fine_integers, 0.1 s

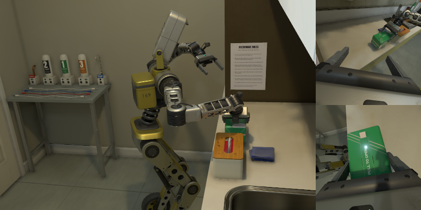R 334 -352 94, 28 61 -74, 91 -42 0, 102. L 352 -1 260, 30 -81 -50, -94 -35 0, 110. Base. Camera -343 -1866 881, 17 91 -38, 97 -21 -8
33419,-35176,9447,-22089,-14121,-8511,10186,35208,-96,26037,19037,-13228,10996,11000,0,0,0

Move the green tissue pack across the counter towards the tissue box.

30869,-36193,7981,-22213,-13889,-8475,9883,35219,-89,26024,19048,-13226,11001,11000,2,-1,0
